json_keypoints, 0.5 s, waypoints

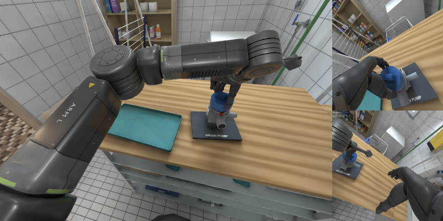R 413 -290 351, 0 0 -100, 100 0 0, 96, tips 15 -12 123, 21 106 124, 4 106 125, -13 107 122, -28 104 102. L 558 -62 165, 0 0 -100, -95 -31 0, 76, tips 14 0 125, 24 -91 125, 6 -91 125, -10 -43 56, -22 -42 51. Base. Head 17 36. Camera 147 23 466, 68 24 -70, 29 -96 -4
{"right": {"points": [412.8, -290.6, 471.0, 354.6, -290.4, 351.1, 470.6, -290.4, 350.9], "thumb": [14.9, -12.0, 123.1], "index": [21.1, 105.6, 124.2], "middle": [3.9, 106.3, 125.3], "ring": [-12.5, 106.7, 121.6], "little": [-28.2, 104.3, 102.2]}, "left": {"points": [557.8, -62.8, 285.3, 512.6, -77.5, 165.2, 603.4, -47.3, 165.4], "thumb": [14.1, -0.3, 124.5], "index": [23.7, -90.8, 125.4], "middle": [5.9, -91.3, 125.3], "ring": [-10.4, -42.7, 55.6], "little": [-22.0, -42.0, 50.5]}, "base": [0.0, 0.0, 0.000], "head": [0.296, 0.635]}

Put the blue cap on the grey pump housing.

{"right": {"points": [412.9, -290.3, 470.9, 354.8, -290.1, 350.9, 470.8, -290.2, 350.9]}, "left": {"points": [557.1, -62.8, 269.4, 517.2, -69.3, 149.3, 597.0, -55.1, 149.4], "thumb": [14.8, -16.5, 125.4], "index": [22.8, -82.6, 125.5], "middle": [6.1, -82.0, 124.1], "ring": [-9.7, -42.1, 56.0], "little": [-21.3, -41.1, 51.0]}, "base": [-0.2, 0.0, 0.000]}
